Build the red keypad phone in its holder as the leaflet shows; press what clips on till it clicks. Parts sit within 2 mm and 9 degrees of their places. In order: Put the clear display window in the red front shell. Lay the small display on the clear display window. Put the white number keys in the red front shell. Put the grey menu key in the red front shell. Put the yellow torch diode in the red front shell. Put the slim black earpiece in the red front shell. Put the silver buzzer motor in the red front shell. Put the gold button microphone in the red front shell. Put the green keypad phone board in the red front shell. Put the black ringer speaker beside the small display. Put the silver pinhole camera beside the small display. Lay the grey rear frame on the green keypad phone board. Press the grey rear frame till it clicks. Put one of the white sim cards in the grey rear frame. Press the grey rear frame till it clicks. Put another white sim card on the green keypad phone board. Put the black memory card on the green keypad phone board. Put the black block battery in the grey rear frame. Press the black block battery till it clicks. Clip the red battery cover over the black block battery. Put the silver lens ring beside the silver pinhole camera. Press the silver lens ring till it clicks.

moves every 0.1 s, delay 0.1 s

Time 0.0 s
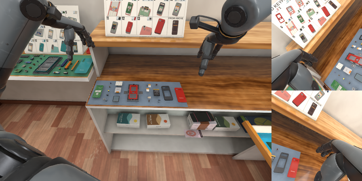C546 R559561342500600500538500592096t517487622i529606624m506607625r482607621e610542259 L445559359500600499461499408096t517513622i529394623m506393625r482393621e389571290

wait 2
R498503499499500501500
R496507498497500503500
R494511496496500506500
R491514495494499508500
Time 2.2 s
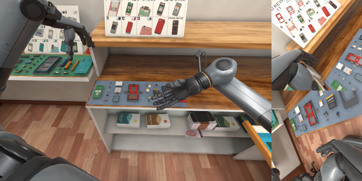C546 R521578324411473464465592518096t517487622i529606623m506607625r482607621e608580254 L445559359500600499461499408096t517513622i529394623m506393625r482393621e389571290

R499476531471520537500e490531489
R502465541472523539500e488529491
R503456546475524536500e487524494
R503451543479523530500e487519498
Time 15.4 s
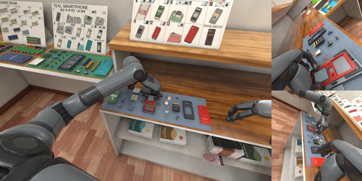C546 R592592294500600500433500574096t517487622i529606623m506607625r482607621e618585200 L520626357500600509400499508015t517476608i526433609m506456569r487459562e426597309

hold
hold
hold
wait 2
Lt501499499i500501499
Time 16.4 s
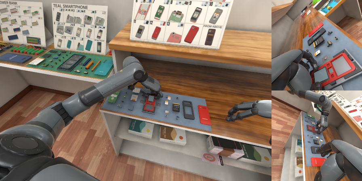C546 R592592294500600500433500574096t517487622i529606623m506607625r482607621e618585200 L520626357500600509400499508016t517477608i526432609m506456569r487459562e426597309

Lt500502500
Li500497500m500500501r500500501
Lm500500503r500501503
Li500499500m500500504r500501504
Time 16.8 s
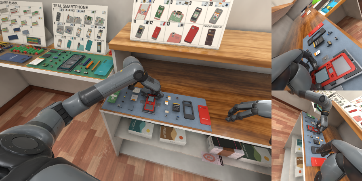C546 R592592294500600500433500574096t517487622i529606623m506607625r482607621e618585200 L520626357500600509400499508020t517479608i526429609m506456570r487459563e426597309

Lm500500504
Lm500500503r500500502
hold
Lt501499500
L500497500
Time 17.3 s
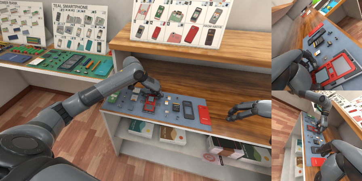C546 R592592294500600500433500574096t517487622i529606623m506607625r482607621e618585200 L520626357500600509400499508020t517479608i526429609m506456575r487460566e426597309

L500492500
L493489500
L481489500498500500500
L468493501496500500500t500502500i500499500
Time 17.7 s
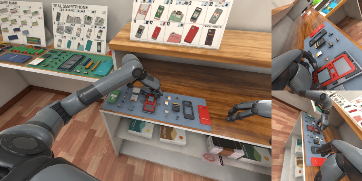C546 R592592294500600500433500574096t517487622i529606623m506607625r482607621e618585200 L517622357500600508400499508019t518478608i526429609m506456575r487460566e423596309

L458497501495500500500
L457502501494500501500
L464505501495500500500e483499488
L476506501497500500500
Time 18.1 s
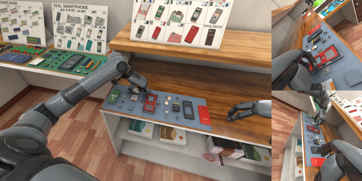C546 R592592294500600500433500574096t517487622i529606623m506607625r482607621e618585200 L500622357500600501400500508021t517480608i526428609m506456575r487460566e413595304

L490507501
L498505501
hold
hold
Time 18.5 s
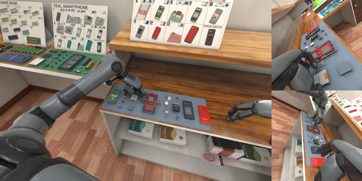C546 R592592294500600500433500574096t517487622i529606623m506607625r482607621e618585200 L497624357500600500400500508021t517480608i526428609m506456575r487460566e412595302

hold
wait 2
L500504500
L500508500
L500508500
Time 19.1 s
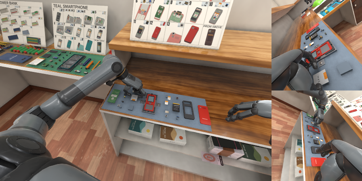C546 R592592294500600500433500574096t517487622i529606623m506607625r482607621e618585200 L497626358500600500400500508021t517480608i526428609m506456575r487460566e412595302

L500506500
hold
hold
Lt500497500i500503500
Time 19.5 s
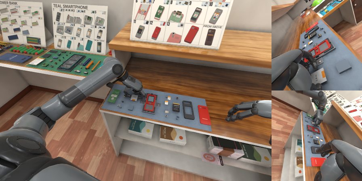C546 R592592294500600500433500574096t517487622i529606623m506607625r482607621e618585200 L497627358500600500400500508021t517480608i526428609m506456575r487460566e412596302

Lt500495500i500505500
Li500505500
Li500505500
Lt500501500i500501500
Lt500500499i500503499m500500499r500500499
Lt500499498i500503498m500500497r500500497
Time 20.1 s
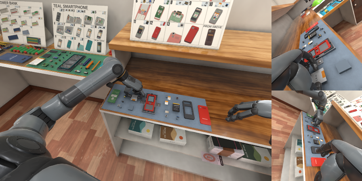C546 R592592294500600500433500574096t517487622i529606623m506607625r482607621e618585200 L497627358500600500400500508016t517477608i526433609m506456574r487460566e412596302

Lt500497499i499504499
Li500504499m500500497r500500497
Lm500500497r500500497
Lm500500497
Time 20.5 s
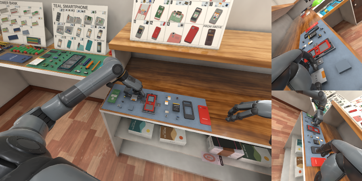C546 R592592294500600500433500574096t517487622i529606623m506607625r482607621e618585200 L497627358500600500400500508016t517477608i526433610m506456571r487459562e412596302

L500499500m500500497r500499498
L500494500
L502489499
L512488498
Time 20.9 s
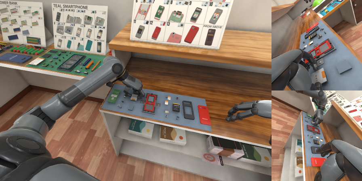C546 R592592294500600500433500574096t517487622i529606623m506607625r482607621e618585200 L498625357500600500400500508016t517477608i526433610m506456568r487459560e412595302

L524489498
L536494497
L544498495
L541502495
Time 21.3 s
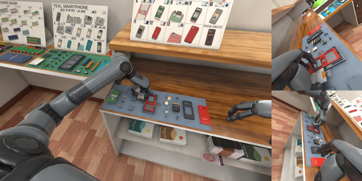C546 R592592294500600500433500574096t517487622i529606623m506607625r482607621e618585200 L512622356499600499400499508016t517477608i526433610m506456568r487458560e421596308

L531505496
L516506498
L504506500
L500503500
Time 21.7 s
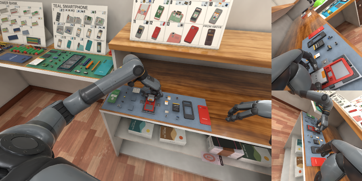C546 R592592294500600500433500574096t517487622i529606623m506607625r482607621e618585200 L520625355499600499400499508016t517477608i526433610m506456568r487458560e427597310

hold
hold
L500500500
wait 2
L500502500
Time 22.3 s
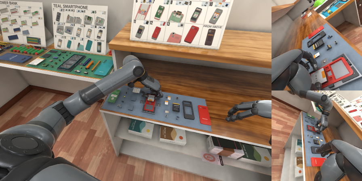C546 R592592294500600500433500574096t517487622i529606623m506607625r482607621e618585200 L520625355500600500400500508016t517477608i526433610m506456568r487458560e427597310

L500504500
L500504500
L500503500
L500502500
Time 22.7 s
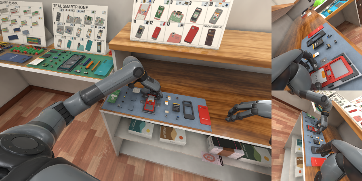C546 R592592294500600500433500574096t517487622i529606623m506607625r482607621e618585200 L520626355500600500400500508016t517477608i526433610m506456568r487458560e427598310

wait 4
Lt501499499i500502499
Lt501500500i500501500
Lt500501500i500499500
Lt499502500i500498500
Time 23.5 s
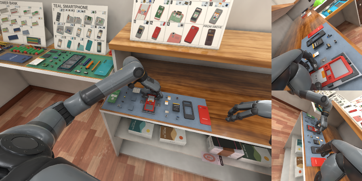C546 R592592294500600500433500574096t517487622i529606623m506607625r482607621e618585200 L520626355500600500400500508016t518477608i526433609m506456568r487458560e427598310

Lt499503500i500497500
Lt500503500
Lt500503500i500497500
hold
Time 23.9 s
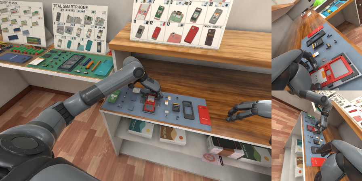C546 R592592294500600500433500574096t517487622i529606623m506607625r482607621e618585200 L520626355500600500400500508020t517480608i526431609m506456568r487458560e427598310

Li500497501
hold
hold
L500495500t500499500i500501500m500500507r500501506
L499490501t501496499i500504499m500500506r500501505
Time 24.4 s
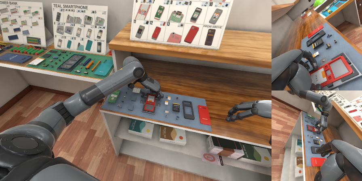C546 R592592294500600500433500574096t517487622i529606623m506607625r482607621e618585200 L520626355500600499400500508022t517481608i526429610m506456569r487459562e427597310

L493488506t501494498i500506497m500500501r500500501
L485489511501501500500t500502500i500496500m500500502r500500502
L478492517502501499500t500505501i501492501
L473495522502501499500
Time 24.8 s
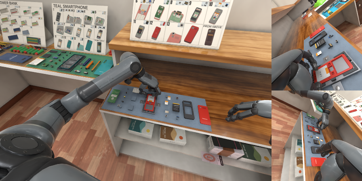C546 R592592294500600500433500574096t517487622i529606623m506607625r482607621e618585200 L514621360500600501400500509021t517480607i526428609m506457574r487460566e424595310

L471498523502501500500t500503500
L472501522502501500500
L476504519502501500500
L481505515
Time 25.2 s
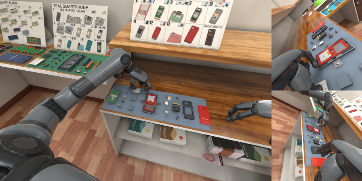C546 R592592294500600500433500574096t517487622i529606623m506607625r482607621e618585200 L503622369501600504401500511026t517483607i527424609m506457575r487460567e420593310

L490505508501500500500
L497505502
L500503500
hold
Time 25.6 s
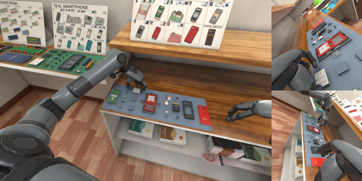C546 R592592294500600500433500574096t517487622i529606623m506607625r482607621e618585200 L500624371501600505401500511026t517483607i527424609m506457575r487460567e419593310

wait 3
L500504500
L500508500
L500509500
L500506500
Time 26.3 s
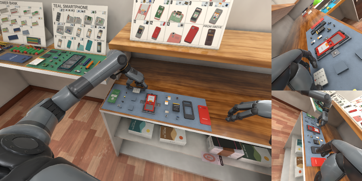C546 R592592294500600500433500574096t517487622i529606623m506607625r482607621e618585200 L500626371501600505401500511026t517483607i527424609m506457575r487460567e419593309

hold
hold
L500500500t500497500i500503500
Lt500495500i500505500
hold
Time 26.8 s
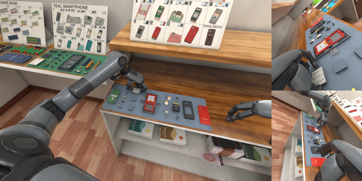C546 R592592294500600500433500574096t517487622i529606623m506607625r482607621e618585200 L500627371501600505401500511024t517482607i526426609m506457575r487460567e420594309

Lt500497500i500505500
Lt500501500i500501500
Li500502499m500500499r500500499
Lt500499499i500502498m500500497r500500497
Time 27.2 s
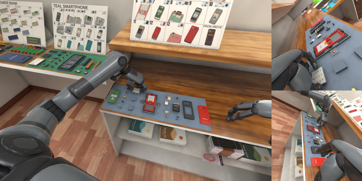C546 R592592294500600500433500574096t517487622i529606623m506607625r482607621e618585200 L500627371501600505401500511020t517480608i526430609m506457574r487460566e419594309

Lt500497500i500504499
Lm500500497r500500497
Lm500500497r500500497
Lm500500497
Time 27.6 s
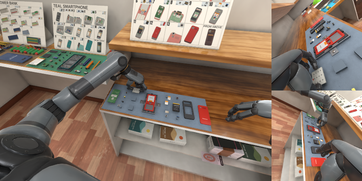C546 R592592294500600500433500574096t517487622i529606623m506607625r482607621e618585200 L500627371501600505401500511020t517480608i526430609m506456571r487459563e420594309

L500499500m500500497r500499498
L500494500
L501488498
L506486489
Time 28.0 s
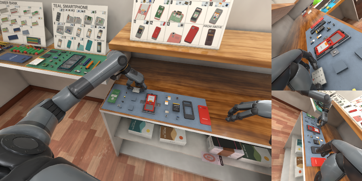C546 R592592294500600500433500574096t517487622i529606623m506607625r482607621e618585200 L500624371501600505401500511020t517480608i526430609m506456568r487459561e419593309

L512489478
L518493468
L522495461500499500500
L523499457
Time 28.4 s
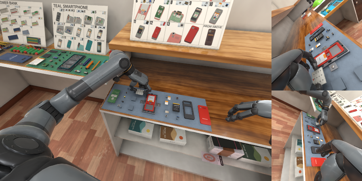C546 R592592294500600500433500574096t517487622i529606623m506607625r482607621e618585200 L508621358501600505400500510020t517480608i526430609m506456568r487458561e418595307

L523503458
L520505465499500501500
L515506473
L508507485
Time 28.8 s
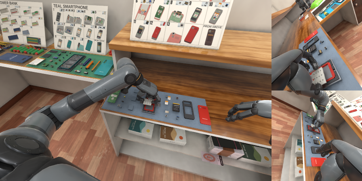C546 R592592294500600500433500574096t517487622i529606623m506607625r482607621e618585200 L516622343499600505400499510020t517480608i526430609m506456568r487458561e418598304

L503506495
L500504499
hold
L500500500
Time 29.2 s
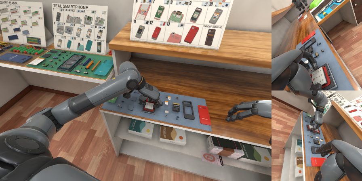C546 R592592294500600500433500574096t517487622i529606623m506607625r482607621e618585200 L517624342500600504400499510020t517480608i526430609m506456568r487458561e418599304

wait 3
L500502500
L500504500500499500500
L500505500
L500504500
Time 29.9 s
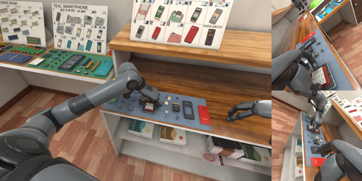C546 R592592294500600500433500574096t517487622i529606623m506607625r482607621e618585200 L517625342499600504400499509020t517480608i526430609m506456568r487458561e418600303

hold
hold
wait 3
Lt501499499i500501499
Lt500501500i500501500
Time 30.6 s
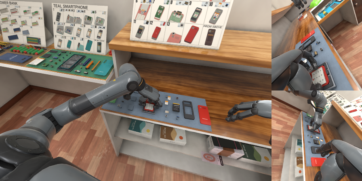C546 R592592294500600500433500574096t517487622i529606623m506607625r482607621e618585200 L517626342499600504400499509020t517480608i526430609m506456568r487458561e418600303

Li500499500
Lt500502500i500498500
Lt500502500i500496500m500500501r500500501
Lm500500502r500501502
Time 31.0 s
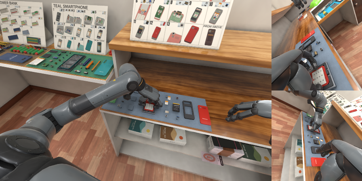C546 R592592294500600500433500574096t517487622i529606623m506607625r482607621e618585200 L517626342499600504400499509023t517481608i526428609m506456568r487458561e418600303

hold
Lr500500501
Lm500500503r500500502
Lt500499499m500500504r500500503
Lm500500504
Lr500500502
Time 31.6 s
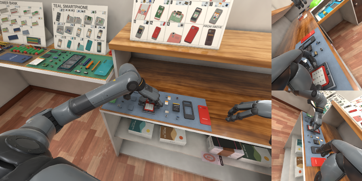C546 R592592294500600500433500574096t517487622i529606623m506607625r482607621e618585200 L517626342499600504400499509024t517482608i526426609m506457573r487459565e418600303

Lm500500502
L500497500r500500501
L500492500
L496489500500495500500
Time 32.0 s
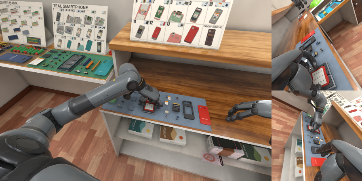C546 R592592294500600500433500574096t517487622i529606623m506607625r482607621e618585200 L517625342499600504400499509023t517481607i526426609m506457575r487459566e418599303

L489490501500487500500
L480493501500478500500t500495500i499506500
L473496501500470499500t500489500i499511500e479507474
L469497502499466499500t501497500i500502499e479510470
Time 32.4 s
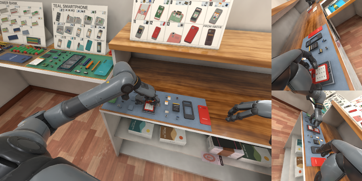C546 R592592294500600500433500574096t517487622i529606623m506607625r482607621e618585200 L509621342499600504402499478016t517477607i526432609m506457575r487459566e411600297

L468498503499465499500t501492498i499507497m500500498r500500498
L469499503500464499500t500501500i499504500m500499500r500501500
L469500502500464500500t500500501i500504501
L469502502499464500500t500500501i500501501m500500501
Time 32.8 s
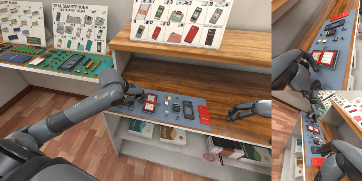C546 R592592294500600500433500574096t517487622i529606623m506607625r482607621e618585200 L495621343499600502427500432010t517473607i525437609m506456574r487460566e405604285

L469503503499464499500t500497500r500500501
L468504503499464500500t500499499i500502499
L468504502499465500500t500492497i499509496m500500498r500499498
L472505502499468500500t500499500i500500501m500499500r500499500
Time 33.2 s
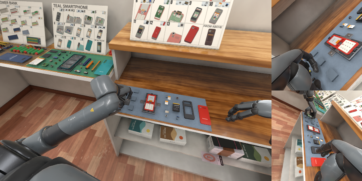C546 R592592294500600500433500574096t517487622i529606623m506607625r482607621e618585200 L482622344500600500472500404006t518471607i525440607m506456575r487460566e404608276

L477506502500473500500t500497500i500502500m500500499r500500499
L484507501500482501500t500502501i501495502m500500501r500500501
L493507500499492501500t500501501
L499505500r500500501
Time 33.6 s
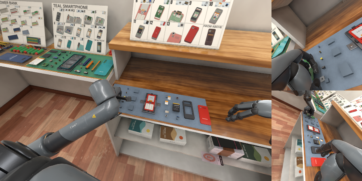C546 R592592294500600500433500574096t517487622i529606623m506607625r482607621e618585200 L475624345500600499500499400005t517469607i525439608m506456575r487460566e406610273

hold
L500501500
hold
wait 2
L500505500
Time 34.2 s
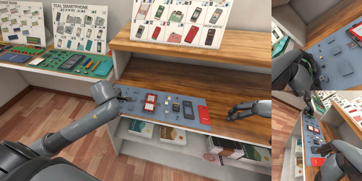C546 R592592294500600500433500574096t517487622i529606623m506607625r482607621e618585200 L475625345499600499500499400006t517469608i525438609m506456575r487460567e406610273

L500509501
L500508500
L500505500
L500503500
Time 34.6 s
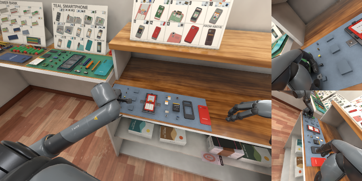C546 R592592294500600500433500574096t517487622i529606623m506607625r482607621e618585200 L475628345499600499500499400006t517469608i525438609m506456575r487460567e406610271

hold
hold
Lt500496500i500502500
Lt500494500i500505500
hold
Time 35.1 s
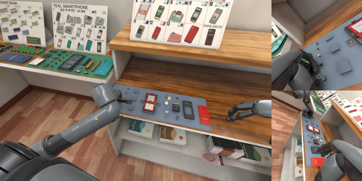C546 R592592294500600500433500574096t517487622i529606623m506607625r482607621e618585200 L475628345499600499500499400004t517468608i525439609m506456575r487460567e406611271

Li500505500
Lt500502500i500501500
Lt500501499i500501499m500500499r500500499
Lm500500497r500500497
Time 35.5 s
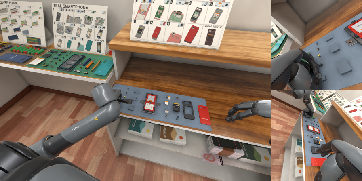C546 R592592294500600500433500574096t517487622i529606623m506607625r482607621e618585200 L475628345499600499500499400000t517466608i525442609m506456575r487460567e406611271

Lt500498499i500502499
Lm500500497r500500497
hold
Lm500500498
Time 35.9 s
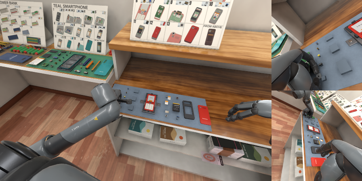C546 R592592294500600500433500574096t517487622i529606623m506607625r482607621e618585200 L475628345499600499500499400000t517466607i525443609m506456571r487460563e405611271

L500499500
L500495500
L500491500
L500489500
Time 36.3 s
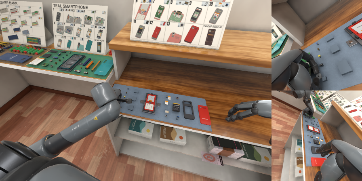C546 R592592294500600500433500574096t517487622i529606623m506607625r482607621e618585200 L475626345499600499500499400000t517466608i525443609m506456570r487460563e406610272

L502489500
L512489500
L523491501499501499500
L534493503499502499500
